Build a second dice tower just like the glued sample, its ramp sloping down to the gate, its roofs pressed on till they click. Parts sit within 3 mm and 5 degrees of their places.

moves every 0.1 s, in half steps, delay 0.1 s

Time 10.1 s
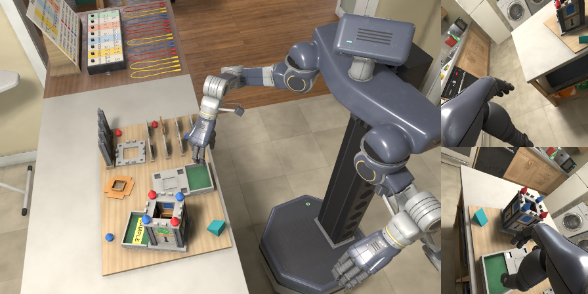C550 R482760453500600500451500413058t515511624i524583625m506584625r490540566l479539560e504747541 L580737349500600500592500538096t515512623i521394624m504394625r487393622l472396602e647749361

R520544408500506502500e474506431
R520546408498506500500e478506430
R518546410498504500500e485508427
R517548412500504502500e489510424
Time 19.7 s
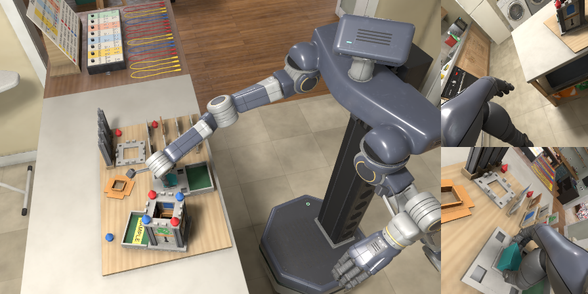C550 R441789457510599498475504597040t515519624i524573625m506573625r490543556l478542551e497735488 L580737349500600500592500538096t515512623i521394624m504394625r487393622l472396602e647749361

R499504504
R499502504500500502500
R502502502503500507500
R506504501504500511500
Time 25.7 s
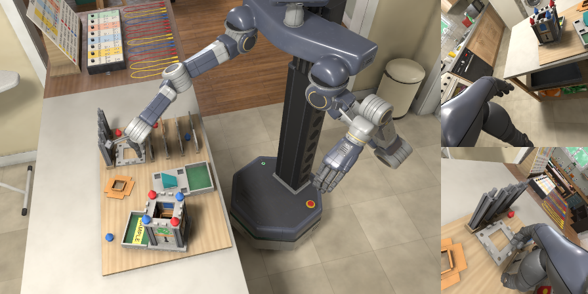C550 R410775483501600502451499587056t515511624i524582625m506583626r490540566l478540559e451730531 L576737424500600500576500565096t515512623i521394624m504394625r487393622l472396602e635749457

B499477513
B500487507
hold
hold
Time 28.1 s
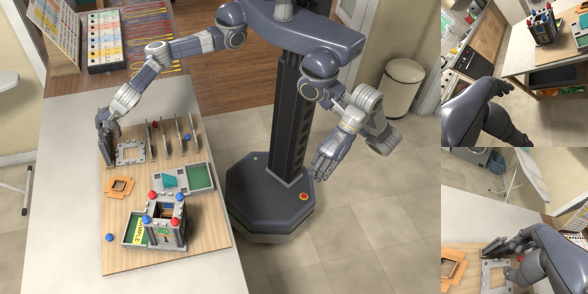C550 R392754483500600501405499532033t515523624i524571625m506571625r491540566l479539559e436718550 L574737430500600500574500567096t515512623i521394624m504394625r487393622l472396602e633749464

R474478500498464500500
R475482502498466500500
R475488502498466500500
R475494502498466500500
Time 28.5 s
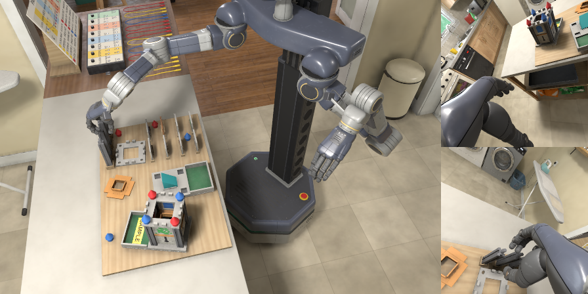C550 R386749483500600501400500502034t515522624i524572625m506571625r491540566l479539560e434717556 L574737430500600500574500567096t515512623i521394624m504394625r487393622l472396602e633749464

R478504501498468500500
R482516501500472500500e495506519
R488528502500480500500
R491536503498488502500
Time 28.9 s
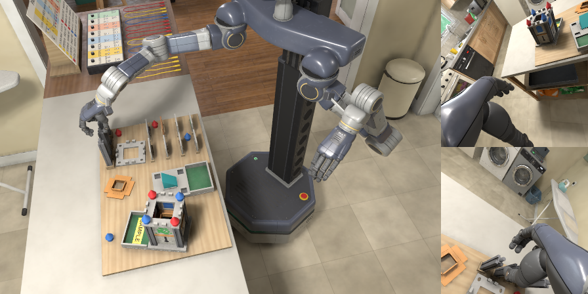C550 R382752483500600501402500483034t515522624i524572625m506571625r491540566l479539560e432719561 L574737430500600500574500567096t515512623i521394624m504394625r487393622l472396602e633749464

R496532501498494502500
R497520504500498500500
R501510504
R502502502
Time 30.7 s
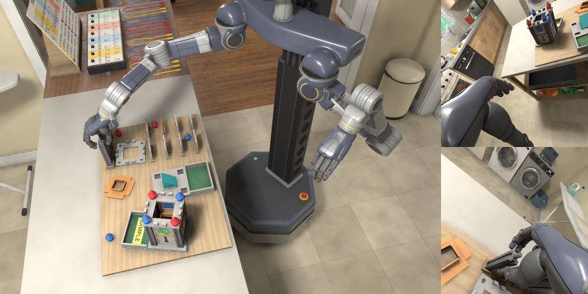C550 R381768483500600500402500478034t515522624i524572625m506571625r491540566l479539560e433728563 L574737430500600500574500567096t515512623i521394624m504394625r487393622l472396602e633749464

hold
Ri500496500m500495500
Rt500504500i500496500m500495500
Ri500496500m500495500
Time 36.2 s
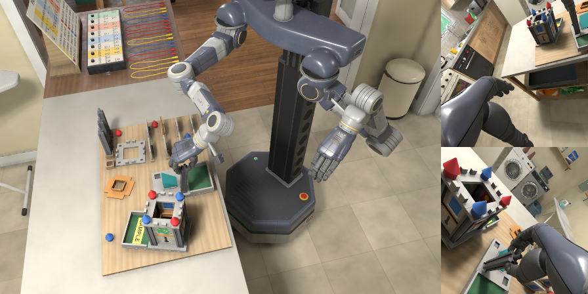C550 R462762446488599511404491474016t515530625i524562625m506562625r490542556l478542551e460722518 L574737430500600500574500567096t515512623i521394624m504394625r487393622l472396602e633749464

R502506502
R502504502
R502502502
R504500501e505492495
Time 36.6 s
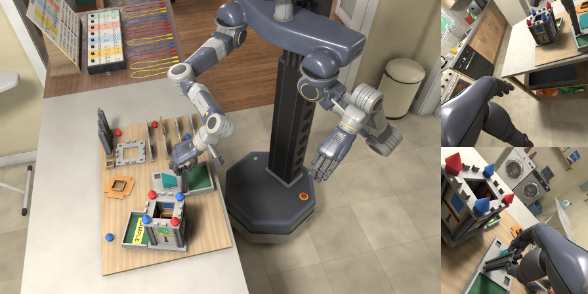C550 R462763445487599511404491474016t514530624i524562625m506562625r490543556l478542551e461722518 L574737430500600500574500567096t515512623i521394624m504394625r487393622l472396602e633749464

R506500499
hold
R495502507497500495500
R486502512494500489500
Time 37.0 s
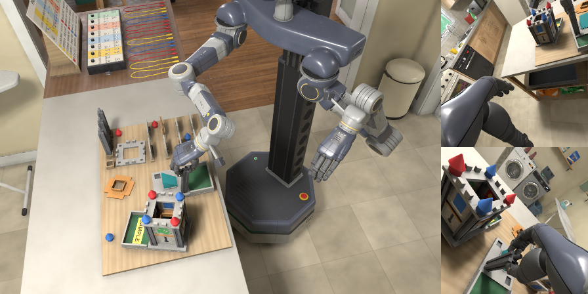C550 R463763445488599511404491474016t514530624i524562625m506562625r490543556l478542551e460722518 L574737430500600500574500567096t515512623i521394624m504394625r487393622l472396602e633749464

R488500510
hold
hold
R502498502
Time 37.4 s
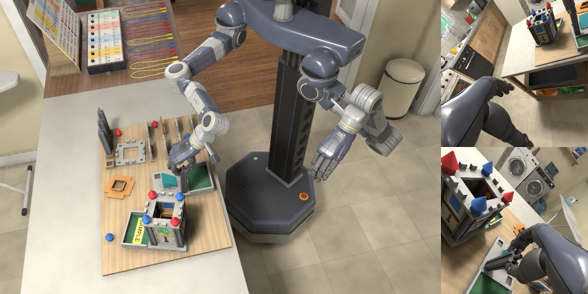C550 R461764446492599508404495474016t514530624i524562625m506562625r490543556l478542551e458723520 L574737430500600500574500567096t515512623i521394624m504394625r487393622l472396602e633749464

R499498504498500500500t501513496
R491502509495502493500
R484506514492506489500
R481508515492506487500
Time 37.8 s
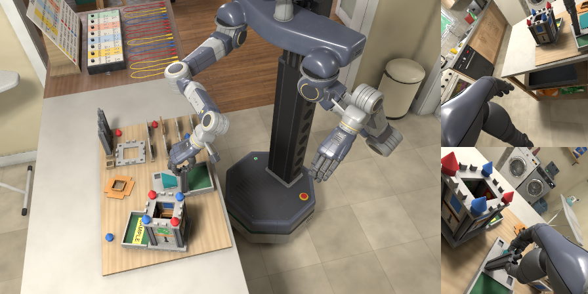C550 R460764447495600506403497476016t514530624i524562625m506562625r490543556l478542551e455724522 L574737430500600500574500567096t515512623i521394624m504394625r487393622l472396602e633749464

R484506514494502489500
R491504509495500493500
Rt501510497i499496499m500494498
R499500504500500500500t500503499i500499499m500498499
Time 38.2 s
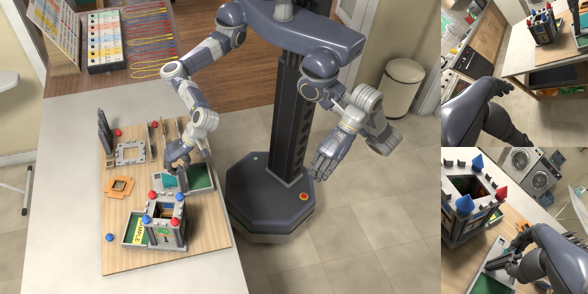C550 R457766448502600502403503477016t514530624i523562625m506562625r490543556l478542551e452726526 L574737430500600500574500567096t515512623i521394624m504394625r487393622l472396602e633749464

Rt500499500i500501500m500501500
Rt500498500i500502500m500502500
Rt500497500i500503500m500503500
Rt500496500i500504500m500504500
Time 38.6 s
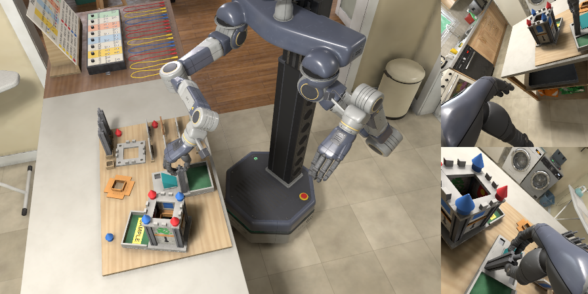C550 R457766448502600502403502477022t514527624i523564625m506564625r490543556l478542551e452726526 L574737430500600500574500567096t515512623i521394624m504394625r487393622l472396602e633749464

Rt500494500i500506500m500507500r500498504l500499501
R502498502t500496500m500506500l500498505
Ri500503501r500498507l500499504
Rl500499502
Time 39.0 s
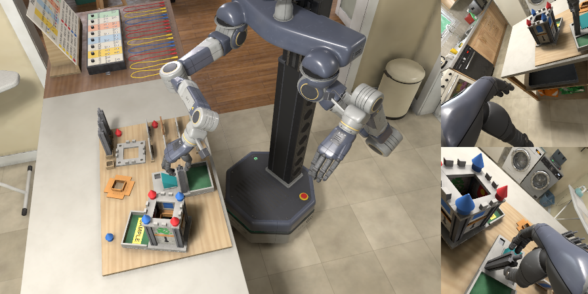C550 R457766448502600502403502477033t514522624i523570625m506571625r490541561l478540555e452726526 L574737430500600500574500567096t515512623i521394624m504394625r487393622l472396602e633749464

Rt501500500i500501500r500500504l500500502
Rr500500502
Rr500500502l501500502
Rr500500502l501500502
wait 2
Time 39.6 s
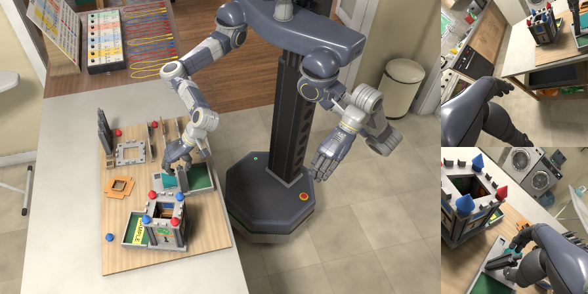C550 R457766448502600502403502477034t515522624i523571625m506571625r490540566l479540558e452726526 L574737430500600500574500567096t515512623i521394624m504394625r487393622l472396602e633749464

R499486504l500499501
R499470504
R499450504
R495436505e499460496
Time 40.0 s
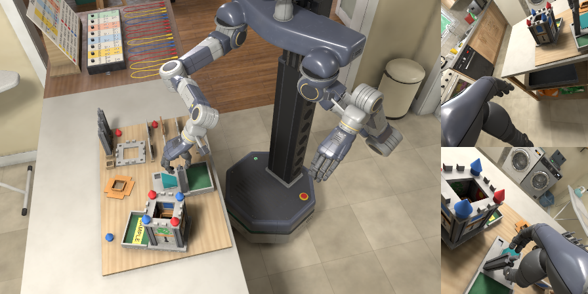C550 R457760448502600502403502477034t515522624i523571625m506571625r490540566l479539559e452723525 L574737430500600500574500567096t515512623i521394624m504394625r487393622l472396602e633749464

R475444518
R453462533
R430482546
R415496554
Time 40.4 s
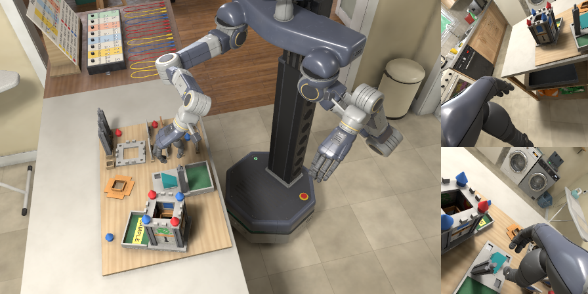C550 R447751454502600502403502477034t515522624i523571625m506571625r490540566l478539559e446719531 L574737430500600500574500567096t515512623i521394624m504394625r487393622l472396602e633749464

R410502557e456506566
R410502557498500502500e459504569
R410500557e466506566
R410502557e472508563
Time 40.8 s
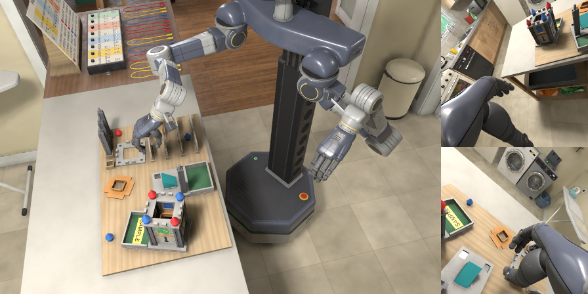C550 R427752466501600501403502477034t515522624i523571625m506571625r490540566l478539559e437721547 L574737430500600500574500567096t515512623i521394624m504394625r487393622l472396602e633749464

R410500557e477506561
R410502557500502502500e481506562
R410502557e485506558
R410502557e488502555
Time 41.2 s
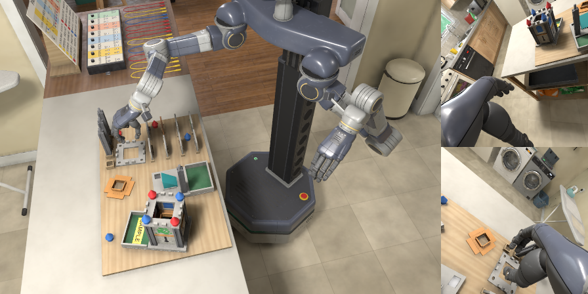C550 R405752480501600501402501478034t515522624i523571625m506571625r490540566l478539559e433722560 L574737430500600500574500567096t515512623i521394624m504394625r487393622l472396602e633749464

R410502559498500502500e490504555
R410500557e493504547
R417500554e495502534
R426504550e498502530
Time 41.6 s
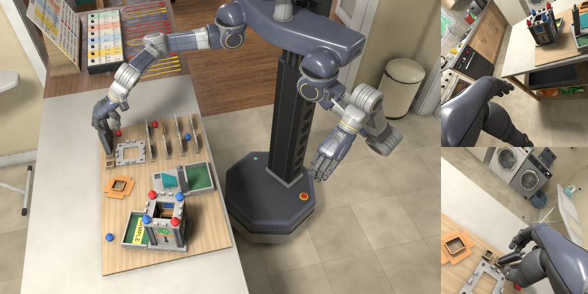C550 R386753492501600500403501478034t515522624i523571625m506571625r490540566l478539559e431722571 L574737430500600500574500567096t515512623i521394624m504394625r487393622l472396602e633749464

R442512538
R460520526
R477522517
R493518507
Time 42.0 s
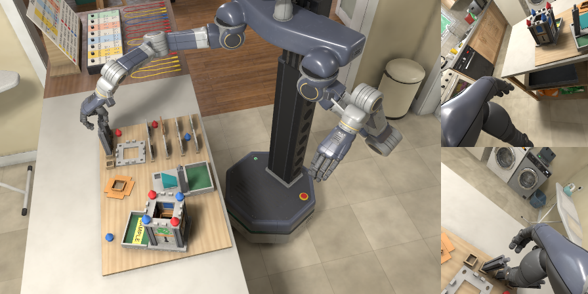C550 R378757497500600500402500478034t515522624i523571625m506571625r490540566l478539559e431724574 L574737430500600500574500567096t515512623i521394624m504394625r487393622l472396602e633749464

R500510502
hold
R502498502
hold
R502500502
R502510502
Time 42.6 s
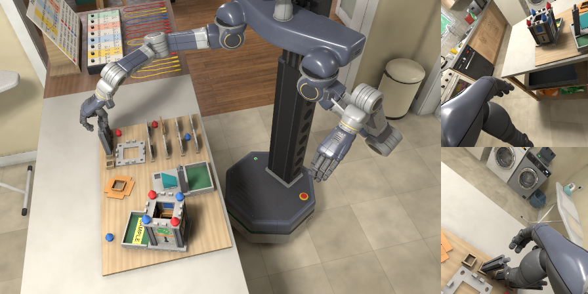C550 R378758497500600500402500478034t515522624i523571625m506571625r490540566l478539559e431725575 L574737430500600500574500567096t515512623i521394624m504394625r487393622l472396602e633749464

R502522502498502500500
R502534502
R502540500500502500500
R502532500
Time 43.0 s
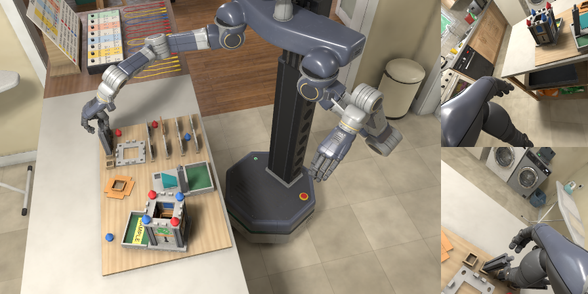C550 R378764497500600500402500479034t515522624i523571625m506571625r490540566l478539559e432729575 L574737430500600500574500567096t515512623i521394624m504394625r487393622l472396602e633749464

R502520502
R502508502
hold
hold
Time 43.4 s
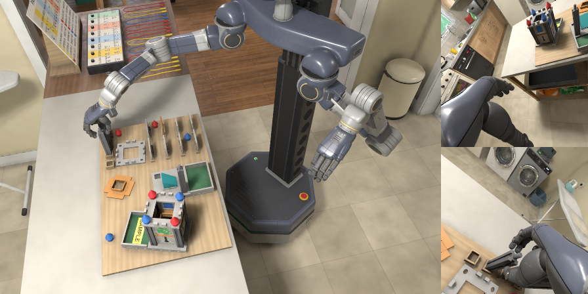C550 R378768496500600500402500479034t515522624i523571625m506571625r490540566l478539559e432731575 L574737430500600500574500567096t515512623i521394624m504394625r487393622l472396602e633749464

Rt500505500i500496500m500495500
hold
Rt500505500i500496500m500495500
Rt500504500i500496500m500494500
Rt500504500i500496500m500495500
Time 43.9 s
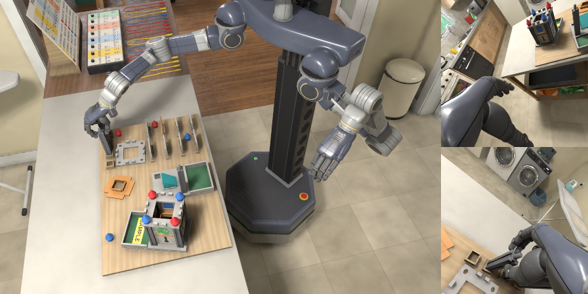C550 R378768496500600500402500479023t515528624i523567625m506566626r490540566l478539559e432731575 L574737430500600500574500567096t515512623i521394624m504394625r487393622l472396602e633749464

Rt500504500i500495500m500494500
Rt500499500i500495500m500499499
Rt500502499i500499500m500498499
Rt500508498i500499499m500497498r500500499
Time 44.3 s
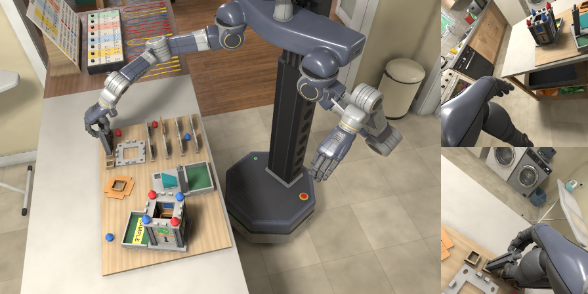C550 R378768496500600500402500479019t515528625i524562626m506562625r490540566l478539559e432731575 L574737430500600500574500567096t515512623i521394624m504394625r487393622l472396602e633749464

Rt501514496i499497498m500495498r500500497l501501498
Rt501515496i499495498m500493497
Rt501513497r500500497l501501497
Rr500500497
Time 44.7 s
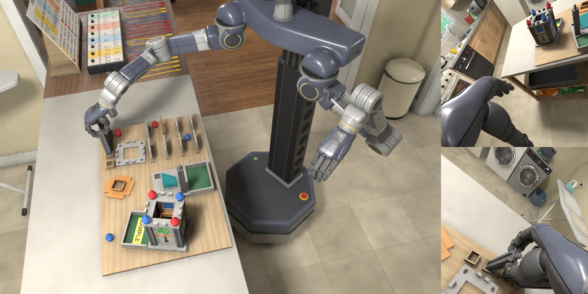C550 R378768496500600500402500479017t515531624i523563625m507562625r490540564l479540557e432731575 L574737430500600500574500567096t515512623i521394624m504394625r487393622l472396602e633749464

Rr500500497l500500498
Rr500500497l500500498
hold
Rr500501497l500501498
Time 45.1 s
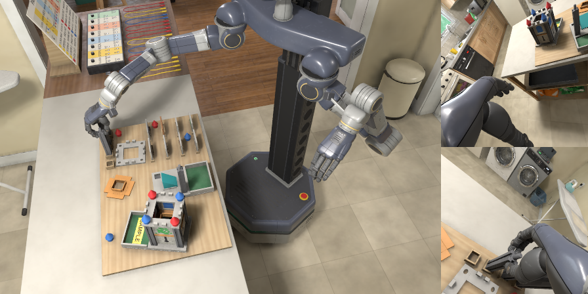C550 R378768496500600500402500479017t515531624i523563625m507562625r490540560l479540554e432731575 L574737430500600500574500567096t515512623i521394624m504394625r487393622l472396602e633749464

R502492502
R502482502r500501498l500501498e496484497
R502462500
R502442500r499501498l500501498
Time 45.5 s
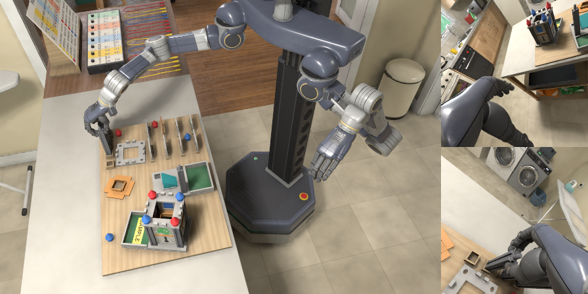C550 R378764496500600500402500479017t515531624i523563625m507562625r490541557l478541552e432728575 L574737430500600500574500567096t515512623i521394624m504394625r487393622l472396602e633749464

R516438490500500502500
R534448473502500502500
R553464455503500505500e500474460
R567476441e503478452
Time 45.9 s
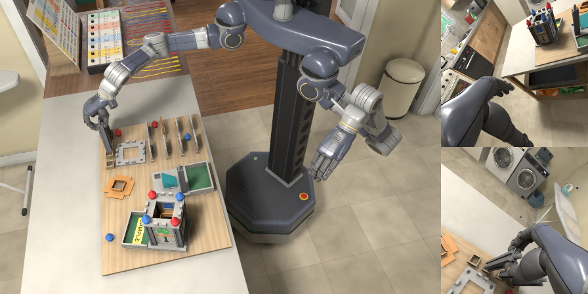C550 R385753491498600501402498479017t515531624i523563625m507562625r490542556l478542551e431722570 L574737430500600500574500567096t515512623i521394624m504394625r487393622l472396602e633749464

R575482434503500505500e508484445
R577484435503500505500e512486437
R577484435503500505500e516486436
R577484435503500505500e520484432
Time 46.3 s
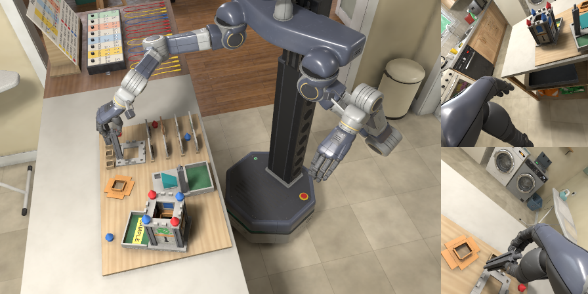C550 R401750476495600503402495479017t515531624i523563625m507562625r490542556l478542551e434719557 L574737430500600500574500567096t515512623i521394624m504394625r487393622l472396602e633750464

R577484435503500505500e525480429
R577484435503500505500
R574484436503500505500
R574482436503498505500
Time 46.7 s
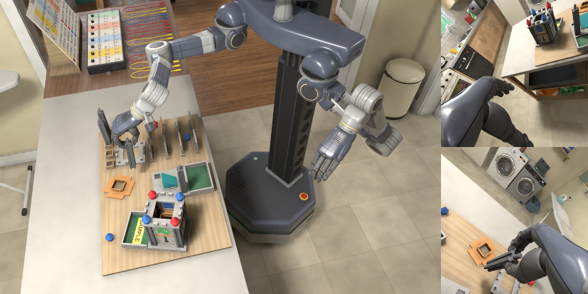C550 R420746459491599506403492479017t515531624i523563625m507562625r490542556l478542551e440715540 L574737430500600500574500567096t515512623i521394624m504394625r487393622l472396602e633749464

R574484436503498505500
R572486440501500504500e555482427
R565488447501500504500e554482439
R553494455501500504500e550486451
